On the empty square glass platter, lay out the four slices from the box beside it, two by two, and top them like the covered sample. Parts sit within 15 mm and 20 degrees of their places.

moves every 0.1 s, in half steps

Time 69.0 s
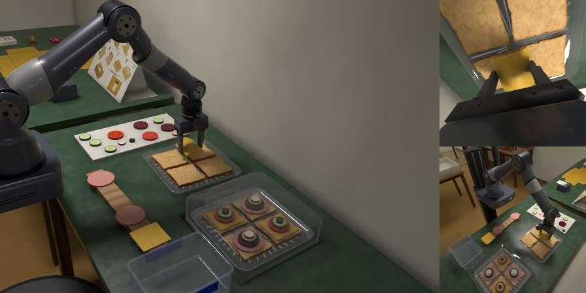C530 R484687561500600499417499445067e436571526

R530516540
R516522522
R507524508503500500524
R502514501
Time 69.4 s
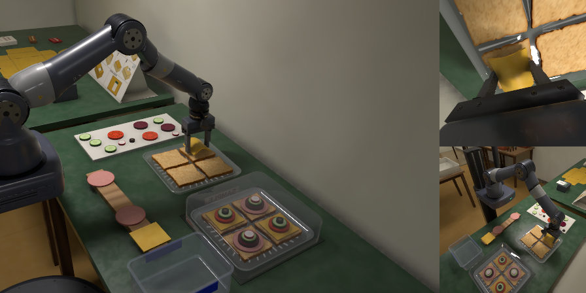C530 R490692569500600500416500445068e439579529

R500502497500500500500
hold
hold
hold
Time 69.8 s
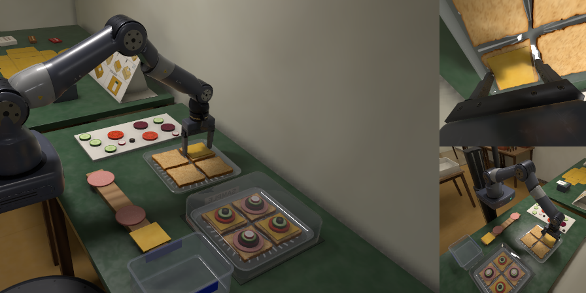C530 R490693569500600500416500445091e439580529

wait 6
R492480491
R479466482500500500510
R450466460
R423480443500498500500
